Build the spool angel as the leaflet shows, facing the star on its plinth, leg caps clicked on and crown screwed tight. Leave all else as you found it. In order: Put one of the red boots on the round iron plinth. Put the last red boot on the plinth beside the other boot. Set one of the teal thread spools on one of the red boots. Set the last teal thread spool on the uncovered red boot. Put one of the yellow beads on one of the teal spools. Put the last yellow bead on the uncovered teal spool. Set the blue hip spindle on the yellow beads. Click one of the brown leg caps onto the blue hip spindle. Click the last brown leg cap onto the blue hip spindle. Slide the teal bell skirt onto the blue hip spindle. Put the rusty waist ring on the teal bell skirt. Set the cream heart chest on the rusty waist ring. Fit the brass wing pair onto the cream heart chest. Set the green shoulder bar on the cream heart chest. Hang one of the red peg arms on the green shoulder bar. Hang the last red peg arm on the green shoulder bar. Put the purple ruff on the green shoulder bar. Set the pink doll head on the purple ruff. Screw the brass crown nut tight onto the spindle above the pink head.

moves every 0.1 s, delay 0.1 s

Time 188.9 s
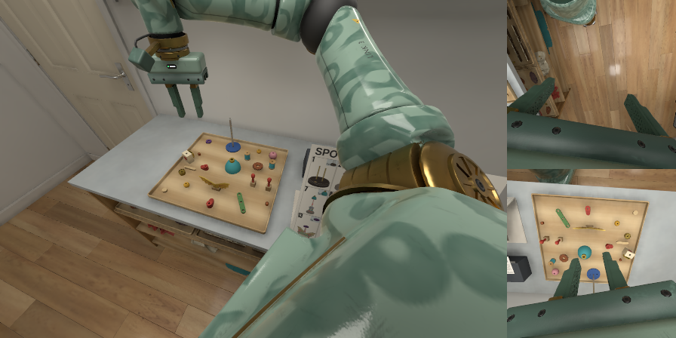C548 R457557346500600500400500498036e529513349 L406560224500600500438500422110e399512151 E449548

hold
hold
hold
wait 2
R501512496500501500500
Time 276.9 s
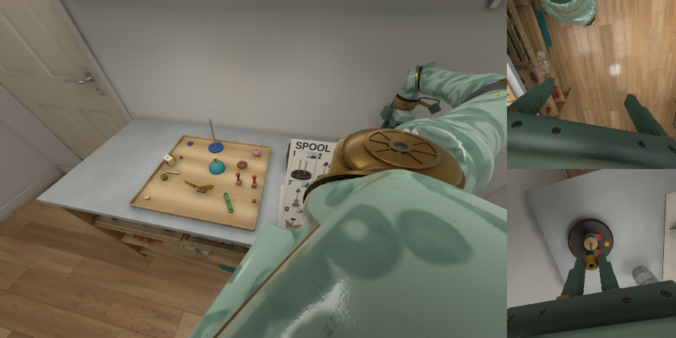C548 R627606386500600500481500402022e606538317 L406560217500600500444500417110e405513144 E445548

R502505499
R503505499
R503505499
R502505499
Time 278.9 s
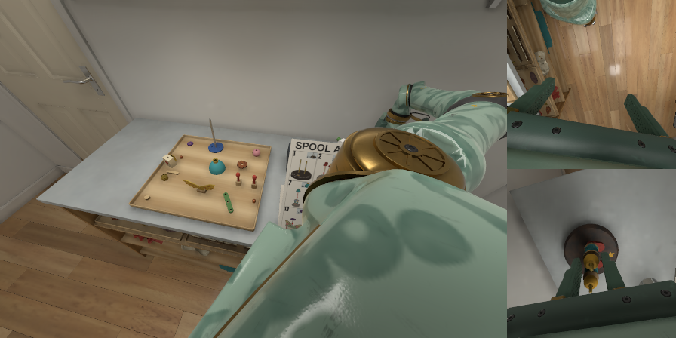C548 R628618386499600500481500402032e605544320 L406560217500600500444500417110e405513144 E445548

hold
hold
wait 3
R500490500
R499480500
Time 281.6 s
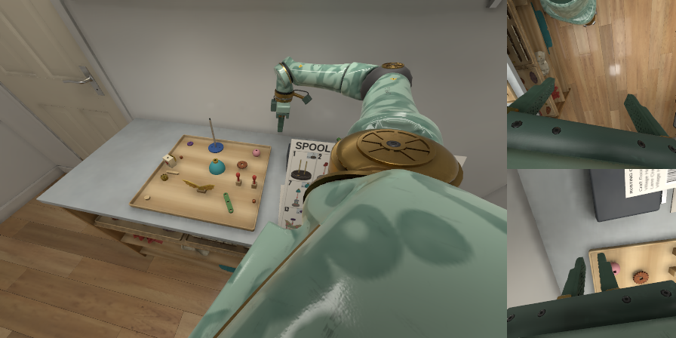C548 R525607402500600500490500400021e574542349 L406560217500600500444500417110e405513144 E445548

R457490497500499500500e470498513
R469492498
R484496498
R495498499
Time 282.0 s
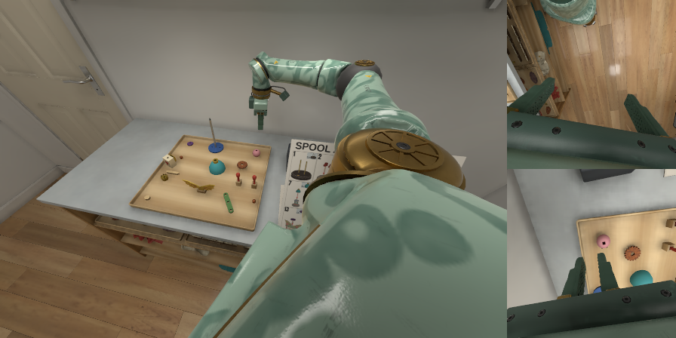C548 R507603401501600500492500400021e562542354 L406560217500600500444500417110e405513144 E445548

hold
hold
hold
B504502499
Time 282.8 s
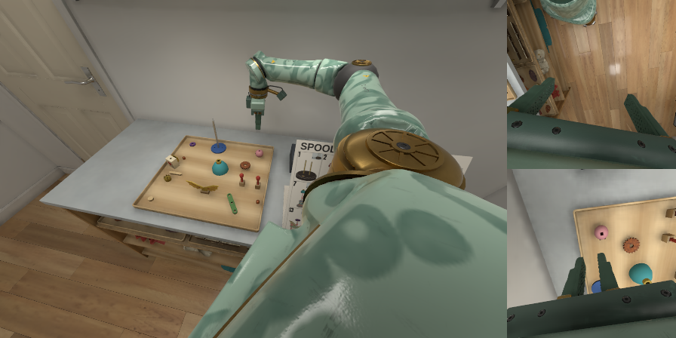C548 R505603401500600500492500400021e562542354 L406560217500600500444500417110e406513144 E445548

B516508499
B509504499
hold
hold
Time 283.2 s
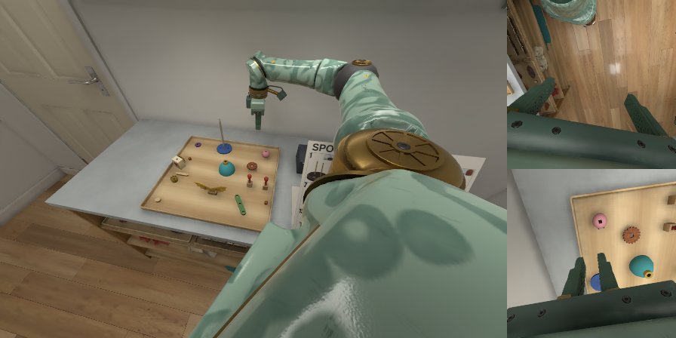C548 R506603401500600500492500400021e562542354 L406561217500600500444500417110e406513144 E445548

hold
hold
R498499500
R490497501
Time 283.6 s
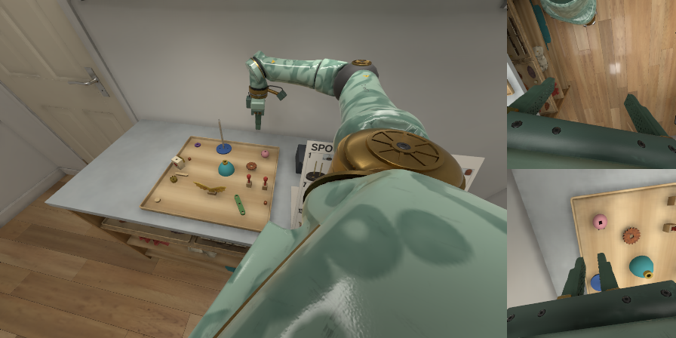C548 R505603401500600500492500400021e561542354 L406560217500600500444500417110e405513144 E445548

R478494503500499500500
R465492504
R456490505500499500500
R451488506500499500500
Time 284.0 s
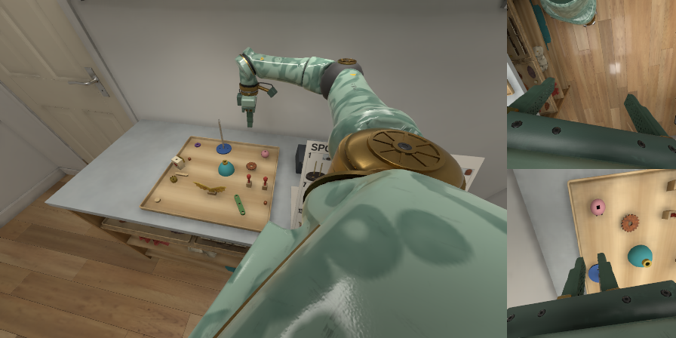C548 R495600402500600500493500400021e554542356 L406560217500600500444500417110e405513144 E445548

R449487506500498500500
R449488506
R452492506501499500500
R461503505501499500500
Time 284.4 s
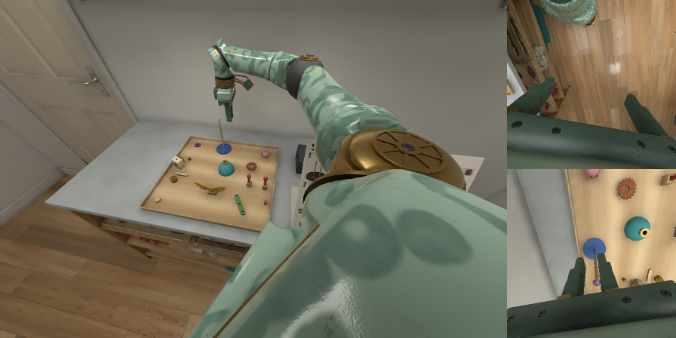C548 R474596404500600499495499400021e532541358 L406560217500600500444500417110e405513144 E445548

R473515503
R487520502
R496518501
R500510500
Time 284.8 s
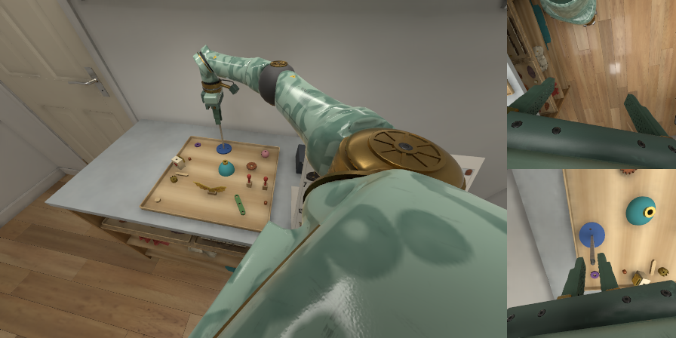C548 R464601405501600500496500400021e516543355 L406560217500600500444500417110e405513144 E445548

hold
hold
hold
R501511499
R501521498500499501500
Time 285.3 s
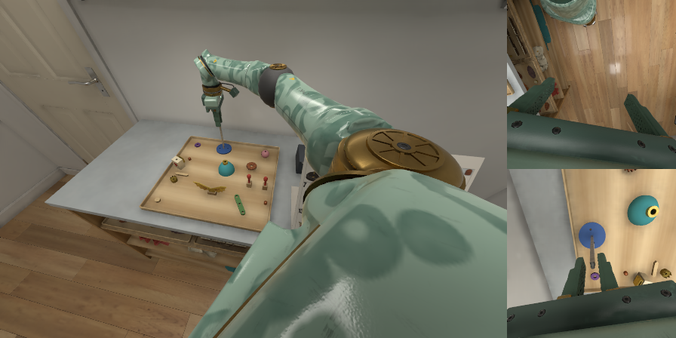C548 R464603405500600500496500400021e516544355 L406560217500600500444500417110e405513144 E445548

R501524499
R501520500500500500500
R500514499
R500509499
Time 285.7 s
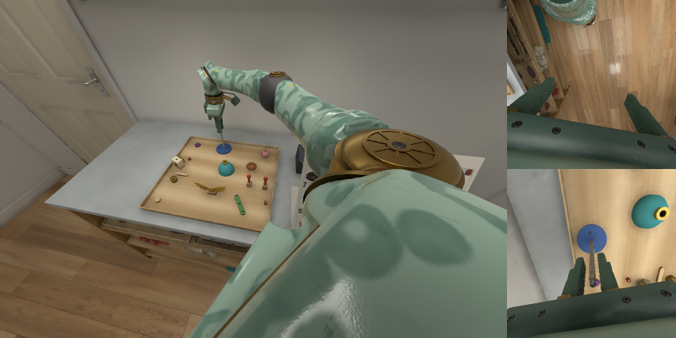C548 R464612405500600500496500400021e516549354 L406560217500600500444500417110e405513144 E445548

hold
hold
R500499500
R500499500500500500480
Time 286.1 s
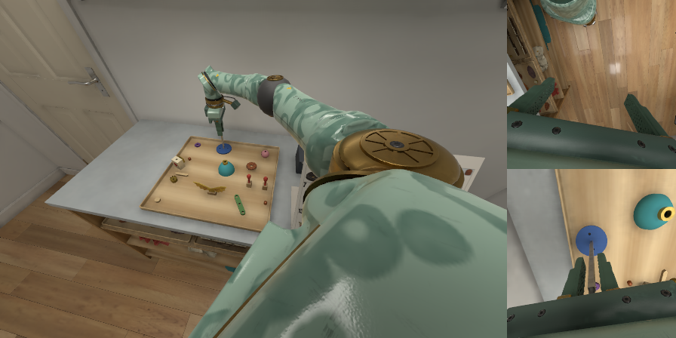C548 R464614405500600500496500400021e515550354 L406560217500600500444500417110e405513144 E445548

hold
hold
hold
R500495499
R500487499
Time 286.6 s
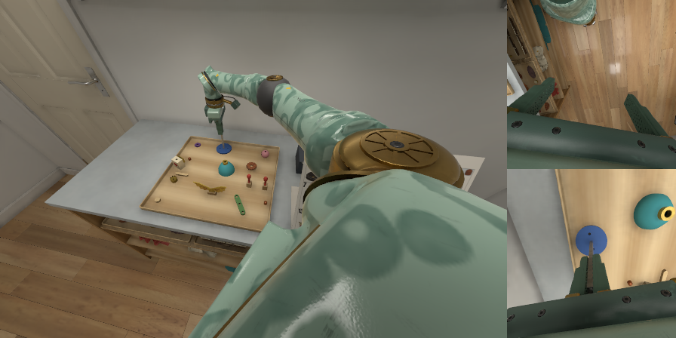C548 R464614405500600500496500400006e515550354 L406560217500600500444500417110e405513144 E445548

R501479500
R501475500
R500478500
hold
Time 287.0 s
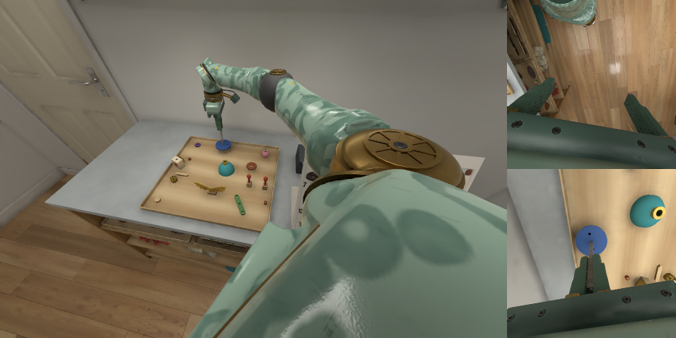C548 R464607405500600500496500400006e517546355 L406560217500600500444500417110e405513144 E445548

R500497499
hold
hold
R513495499
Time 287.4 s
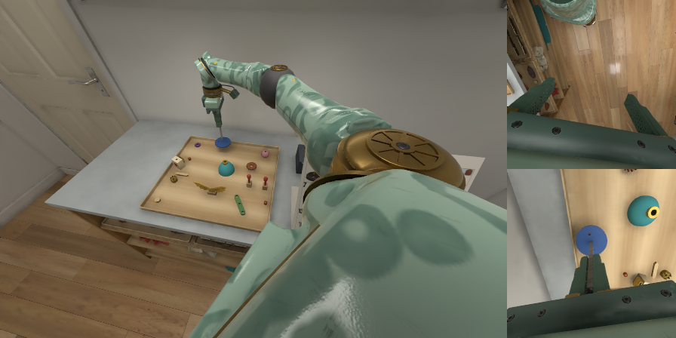C548 R464604405500600500496500400006e517545355 L406560217500600500444500417110e405513144 E445548

R527491499500502500500
R543487498500503501500
R552484497500504501500
R559481496499504500500
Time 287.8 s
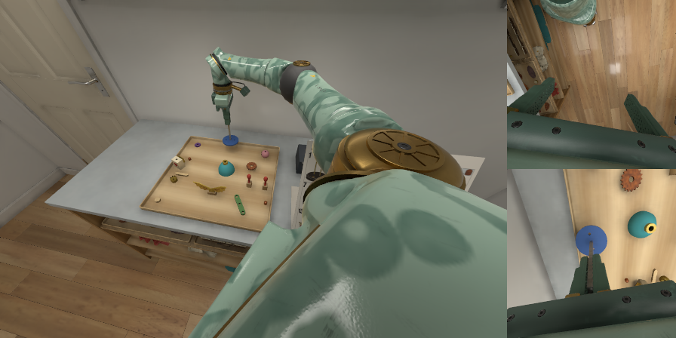C548 R476601405499600501493501400006e529543357 L406560217500600500444500417110e405513144 E445548

R561480496499504499500
R562481496499504499500
R563481496499505500500
R563480497500505500500
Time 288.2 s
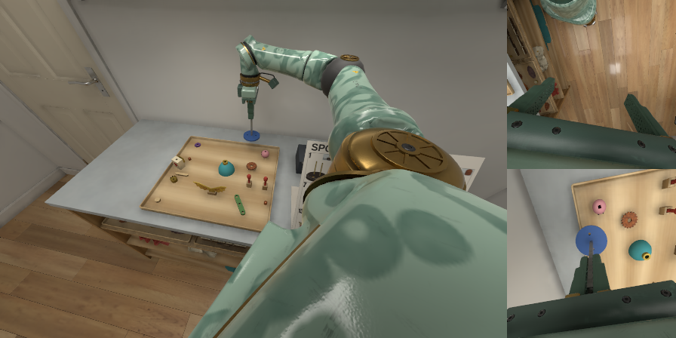C548 R501593404500600500488500401006e554540356 L406560217500600500444500417110e405513144 E445548

R562480497500504500500
R562480496500504499500
R562480496499504499500
R562480497499504500500
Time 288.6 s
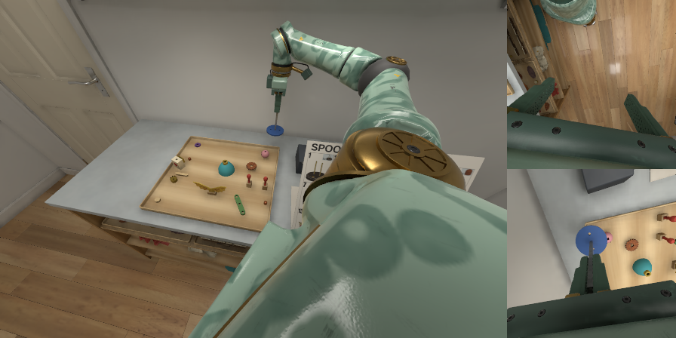C548 R527585402500600501481501402006e573539349 L406560217500600500444500417110e405513144 E445548

R562480497500504500500
R562479497500505499500
R562479497500505499500
R562480496499505500500
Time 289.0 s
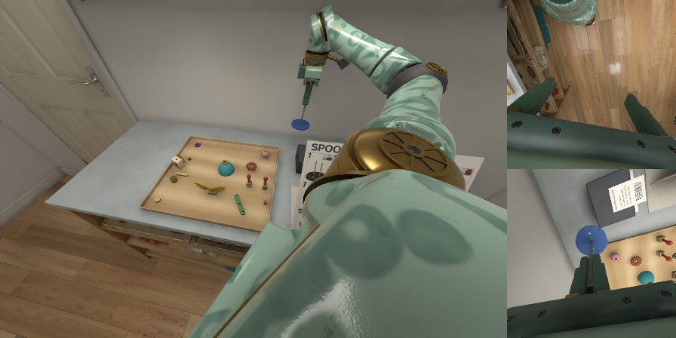C548 R552577402500600501475501403006e586540341 L406560217500600500444500417110e405513144 E445548

R563482495500504500500e521486479
R564487494500504499500e520481478
R564493493500505499500
R564501491500505500500
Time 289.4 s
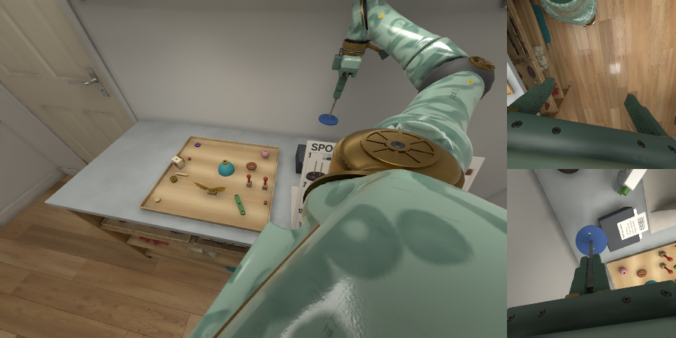C548 R578571400500600500469500405006e595535332 L406560217500600500444500417110e405513144 E445548

R563508490500505500500
R561514488500504499500
R560518487500504499500
R557520487501504499500e509509489
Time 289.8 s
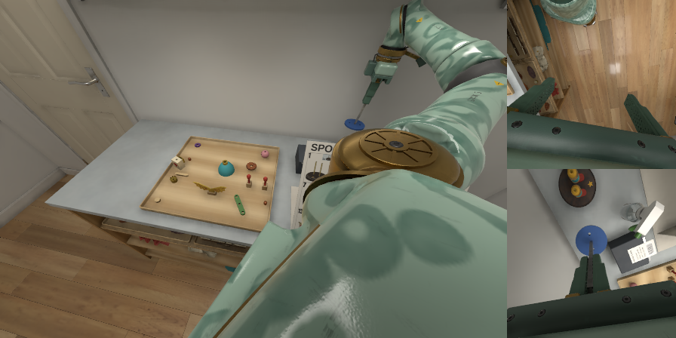C548 R604575396500600500463500407006e601533325 L406561217500600500444500417110e405513144 E445548

R551521488501504500500e506511493
R540518490500504500500e502509496
R529514492
R515507496500501499500
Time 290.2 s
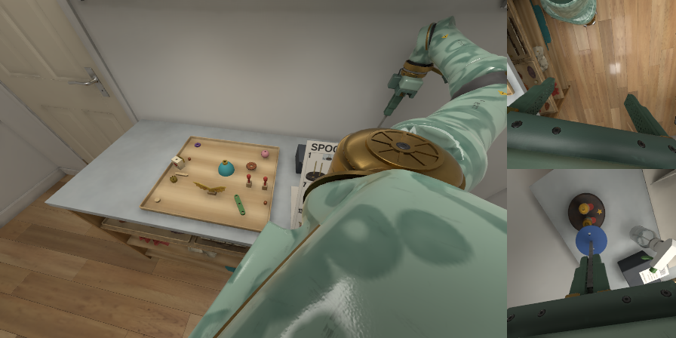C548 R623583391499600501458500409006e604536321 L406560217500600500444500417110e405513144 E445548

hold
hold
hold
hold
hold
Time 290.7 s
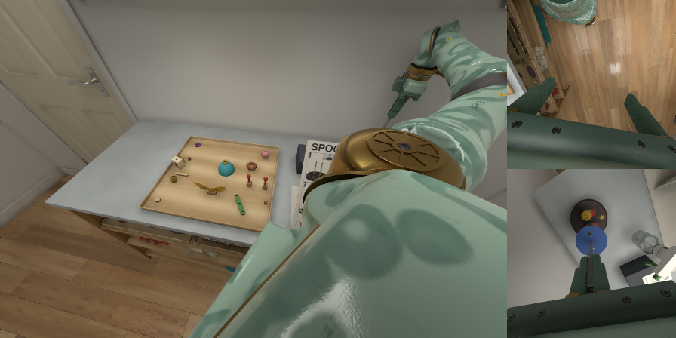C548 R626584391500600501458501409006e604537321 L406560217500600500444500417110e405513144 E445548

R502500499
R504501498
R505501497
R505501497
R505501498
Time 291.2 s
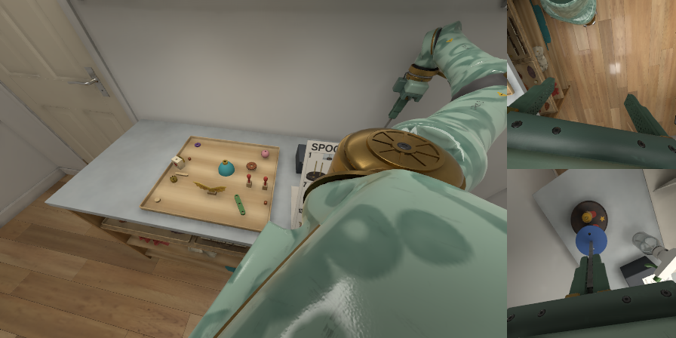C548 R627585390500600501458501409006e604537321 L406560217500600500444500417110e405513144 E445548

R505501498
R505501498
R505501497
R505501497
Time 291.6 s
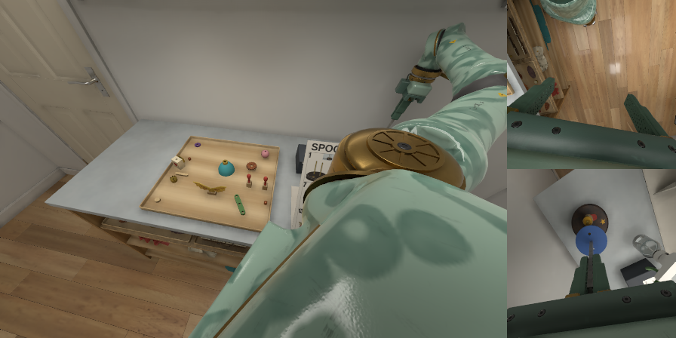C548 R629585389500600501458501409006e604537321 L406560217500600500444500417110e405513144 E445548

R505501497
R505501498
R505501498
R505501497
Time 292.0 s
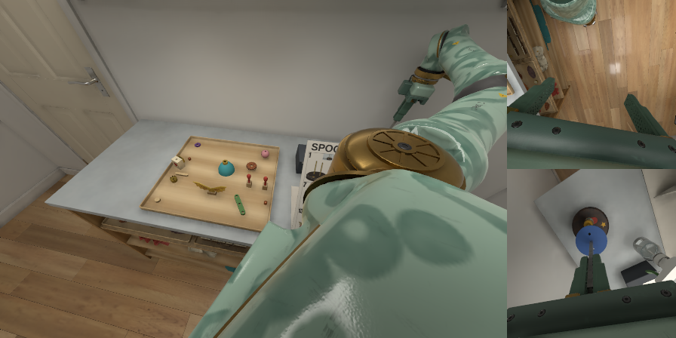C548 R631586388500600501458501409006e604538321 L406560217500600500444500417110e405513144 E445548

R505501497
R505502497
R504503498
R503504499
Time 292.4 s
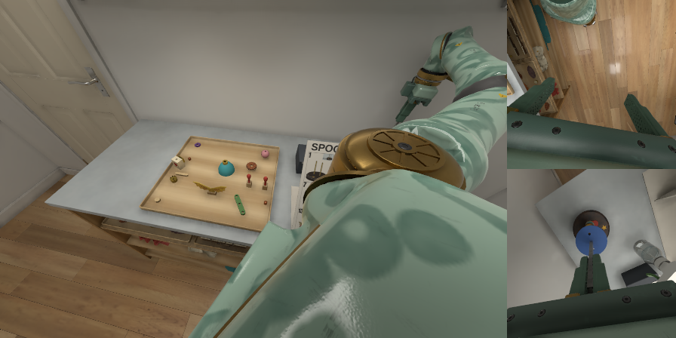C548 R633587387500600501458501409006e604538320 L406560217500600500444500417110e405513144 E445548

R502504499
R500505500
R500505500
hold
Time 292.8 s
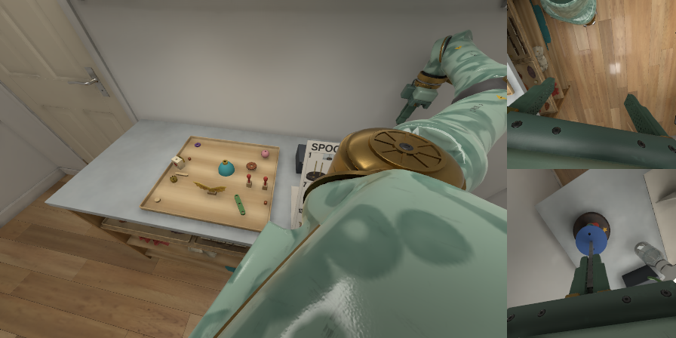C548 R634589387500600501457501409006e604539320 L406560217500600500444500417110e405513144 E445548

hold
hold
R500503500
R500506500
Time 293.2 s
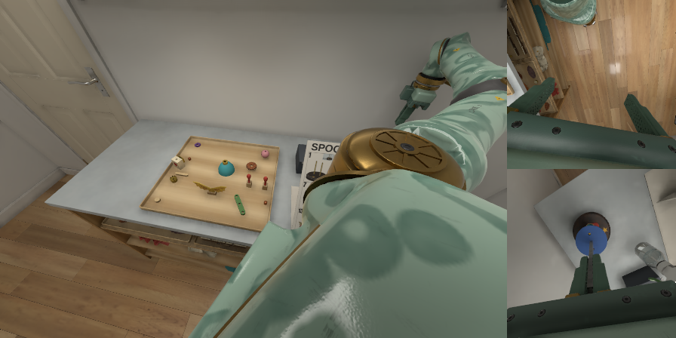C548 R634590387500600501457501409006e604539320 L406560217500600500444500417110e405513144 E445548

R500505500
R500502500500500500510
R500500500500500500507
hold
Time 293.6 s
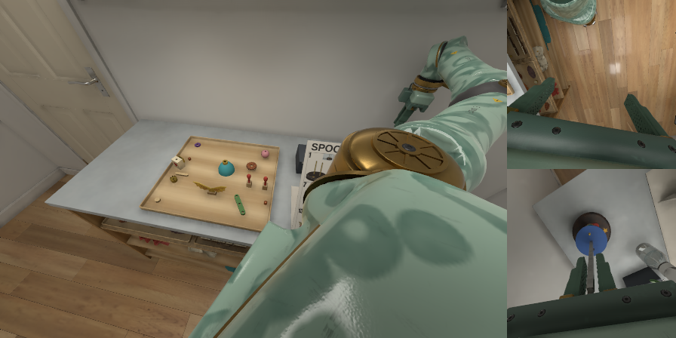C548 R634592387500600501458501409016e604540320 L406560217500600500444500417110e405513144 E445548

hold
R500500499
hold
hold
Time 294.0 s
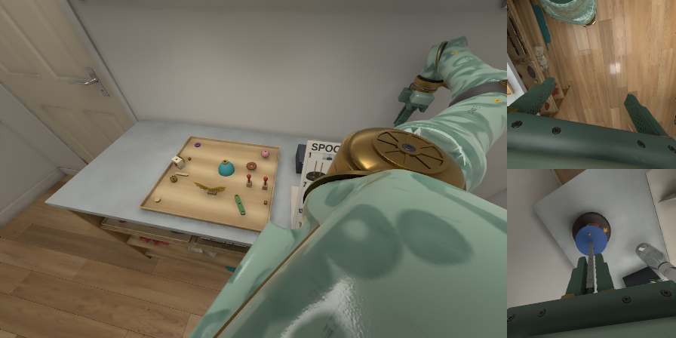C548 R634592387500600501458501409013e604540320 L406560217500600500444500417110e405513144 E445548

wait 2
R500491500
R500481500
R500474500
R500470500
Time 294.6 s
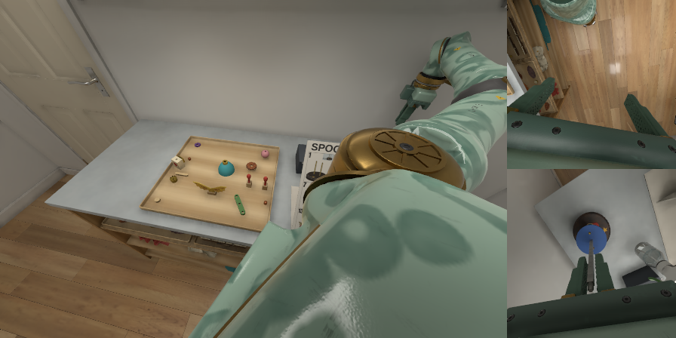C548 R634588387500600501457501410013e604538320 L406560217500600500444500417110e405513144 E445548

R499467500
R498467500500499500500
R490477501500493501500e499491499
R481492503501486502505
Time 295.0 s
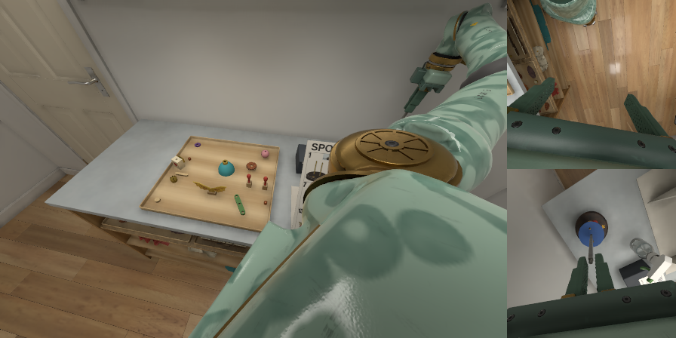C548 R634575387500600501458501409013e603530322 L406560217500600500444500417110e405513144 E445548

R469513505501477503500
R461529506500471504500
R455537506500467504500
R454539506500466504500
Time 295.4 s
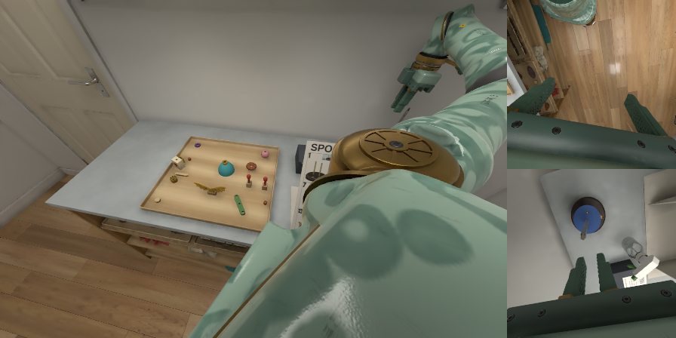C548 R622579389496600501486500401018e605534319 L406561217500600500444500417110e405513144 E445548

R454538505499467505500
R455535505499467505500
R453532504498467504500e493515511
R452529503498467504500
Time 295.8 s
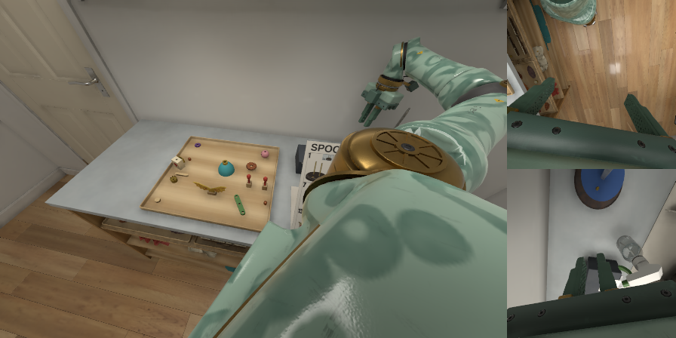C548 R603594391491600497534500406018e605541320 L406561217500600500444500417110e405513144 E445548

R451525502498467504500
R451521500497467504500
R449516498497467503500
R448512498497468503500
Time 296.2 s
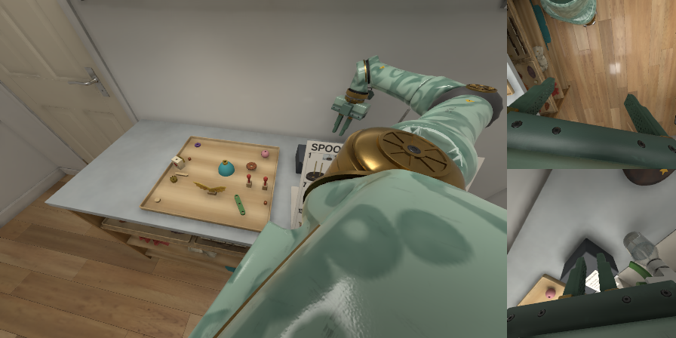C548 R583605392490599489574500432018e600544326 L406560217500600500444500417110e405513144 E445548

R446507496496468502500e481501523
R445503494496467502500
R448500488496467502500
R452499482496467501500
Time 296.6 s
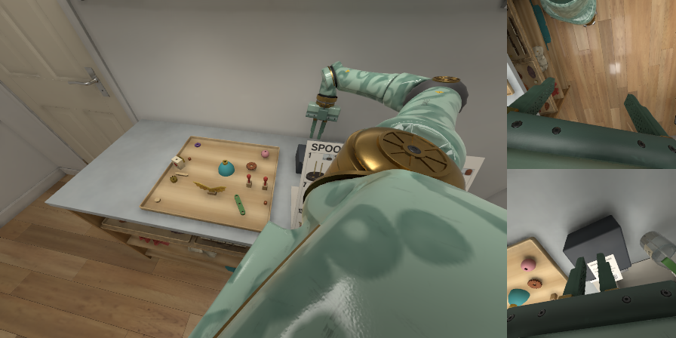C548 R560609390495598480596500473018e593543335 L406560217500600500444500417110e405513144 E445548

R458498476496468500500
R461497471496467500500
R464497466495467500500
R467496463496467499500
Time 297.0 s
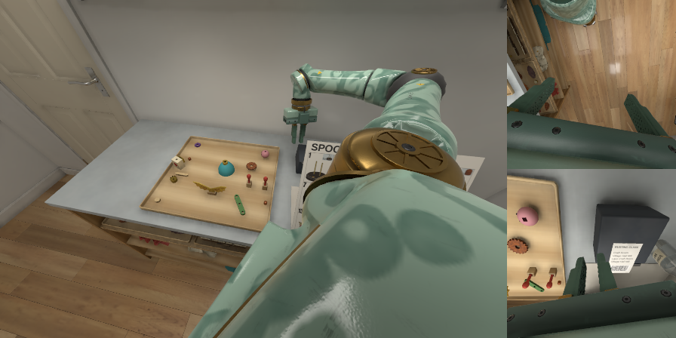C548 R542608380506597474598500521018e586542341 L406560217500600500444500417110e405513144 E445548

R470496460496468498500
R471496458496468498500
R473496455496467498500
R475495453496467498500
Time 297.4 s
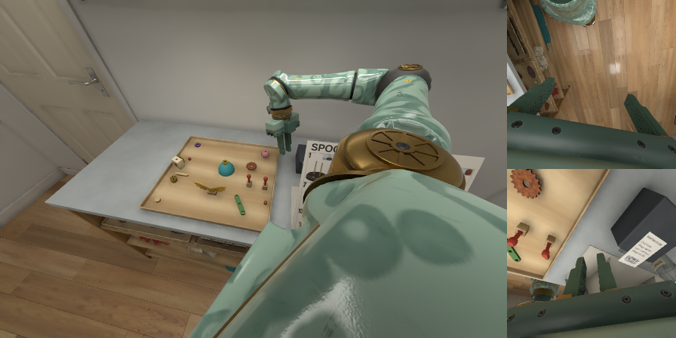C548 R529607364521595476577499563018e581541345 L406560217500600500444500417110e405513144 E445548

R476495452497467497500
R477495452498468497500
R479496454498470497500e467499517
R483496460498475497500e465499514
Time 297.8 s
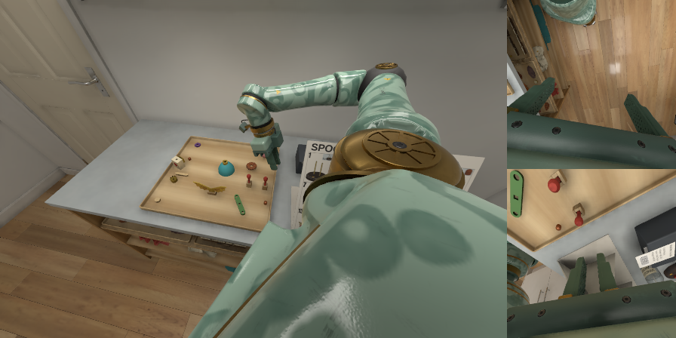C548 R519605344534593486539499592018e572542350 L406560217500600500444500417110e405513144 E445548

R487496471499481498500e470499511
R492499480499488498500
R496499491499494499500
R498499497
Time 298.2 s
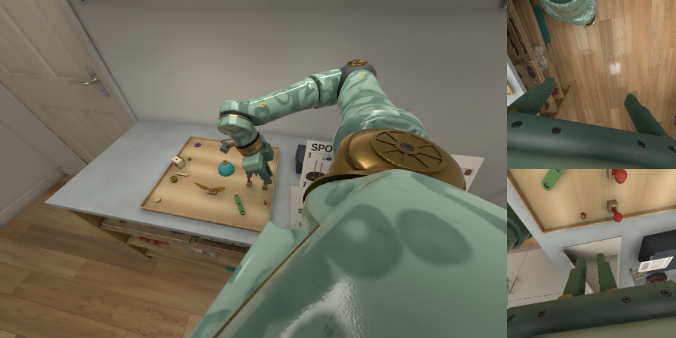C548 R513604331541591496511499599018e560542355 L406561217500600500444500417110e405513144 E445548

hold
hold
hold
Re499496500
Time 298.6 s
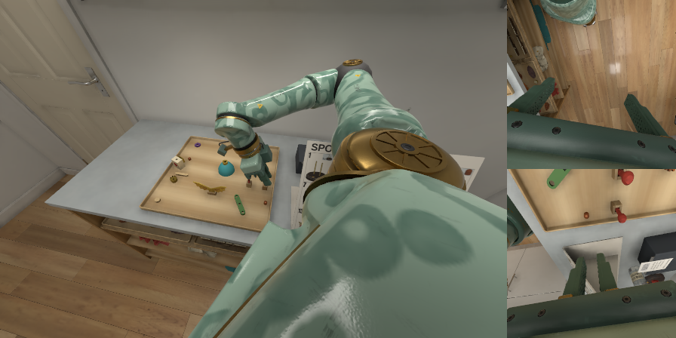C548 R513604330541591496509500600018e558542355 L406560217500600500444500417110e405513144 E445548

Re499489501
Re498487501
Re497486501
R500500499e497487501
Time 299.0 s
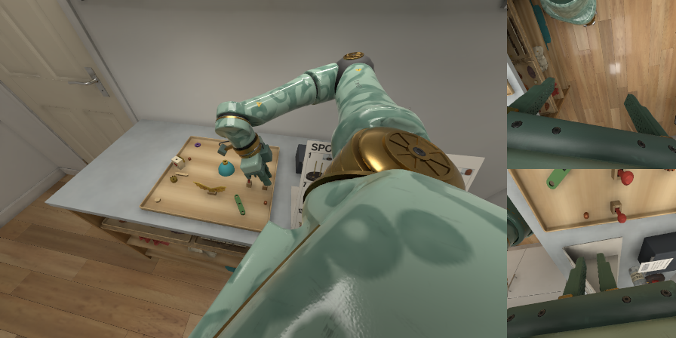C548 R513604330541591496509500600018e558539355 L406560217500600500444500417110e405513144 E445548

Re496486501
Re496484500 Le500500500
Re496482499
Re496487499
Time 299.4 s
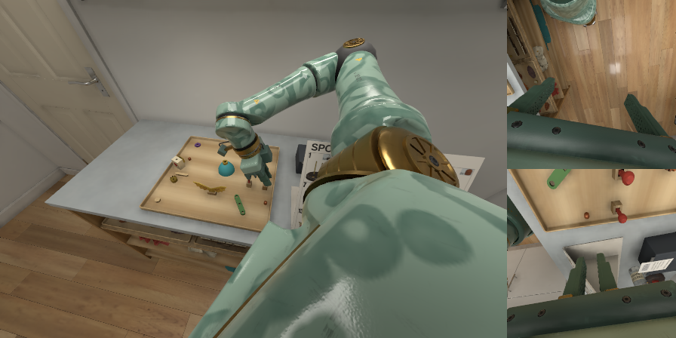C548 R513604330541591496509500600018e556533355 L406560217500600500444500417110e405513144 E445548

hold
hold
hold
R502514500500500501509e500510502
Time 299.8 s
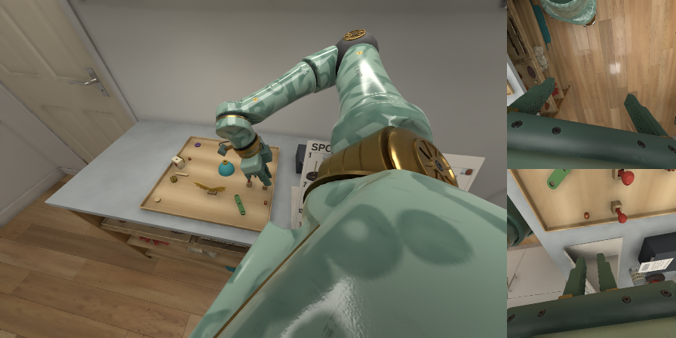C548 R513604330541591496509500600018e555530355 L406560217500600500444500417110e405513144 E445548

R503530501e499521502 Le500500499
R503542501500500500500e496528503
R502544500e494528503
R501537500e494525501
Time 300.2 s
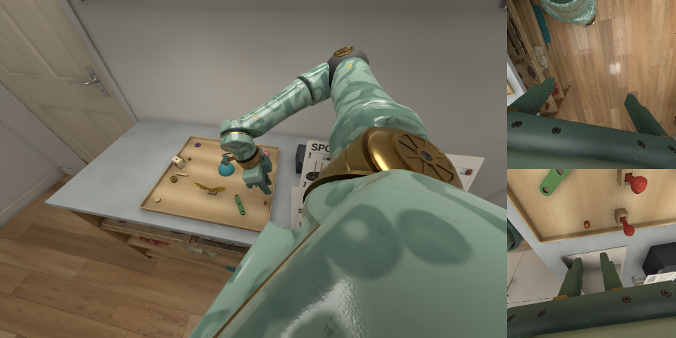C548 R514617331541591496509500600027e554537356 L406560217500600500444500417110e405513144 E445548

R501526500e497514501
R501513500e498506500
hold
hold
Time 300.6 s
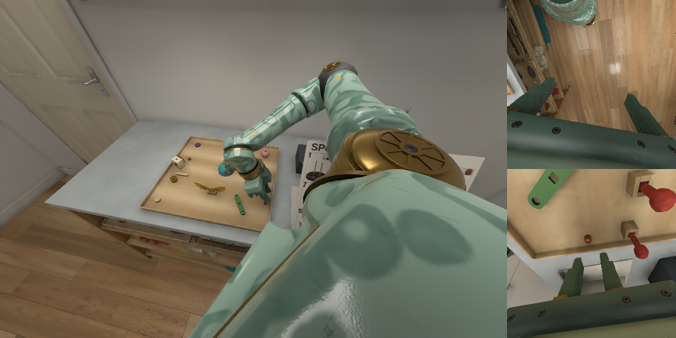C548 R514626331541591496509500600027e552543357 L406560217500600500444500417110e405513144 E445548

hold
hold
R499500499e496495501
Re492489502
Re490486502
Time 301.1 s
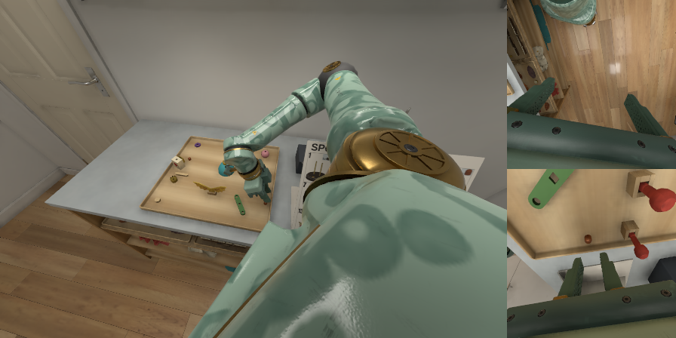C548 R514627331540591496509500600027e551543357 L406561217500600500444500417110e405513144 E445548

Re490483502
Re490486501
R501499500
hold
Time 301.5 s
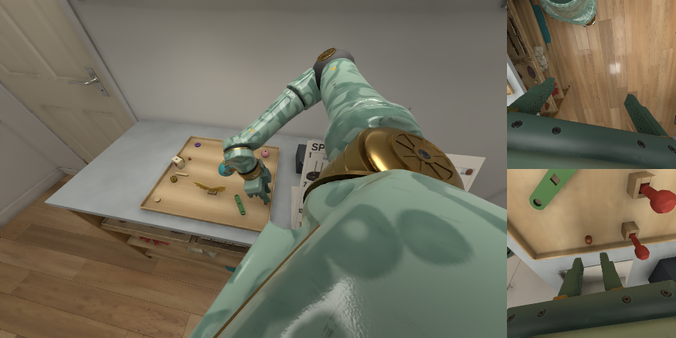C548 R514626331541591496509500600027e547537357 L406560217500600500444500417110e405513144 E445548

hold
hold
R499510500
R499520500e494515501
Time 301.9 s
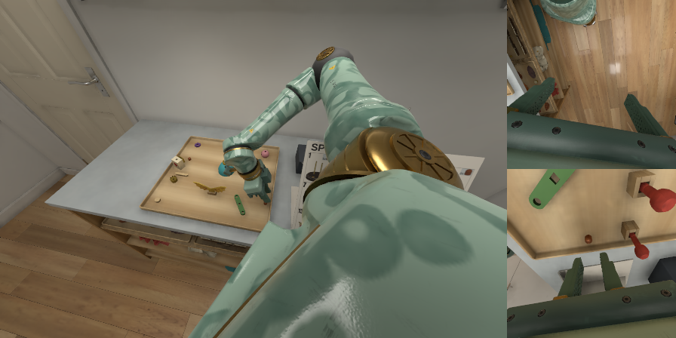C548 R514626331541591496509500600027e547537357 L406561217500600500444500417110e405513144 E445548

R499522500e496518501
R500518500e499517500
R500513500e500511500
R500508499e500510499
